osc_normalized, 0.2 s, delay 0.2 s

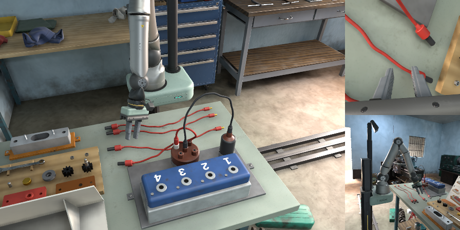R 413 -169 56, 36 -28 -89, 41 -81 42, 30. Base. Camera 1272 -255 819, -76 23 -61, 29 96 -1

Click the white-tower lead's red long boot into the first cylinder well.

[0.020, 0.000, 0.003, -0.053, 0.060, 0.078, 0.21, 0.000, 0.000, 0.000]
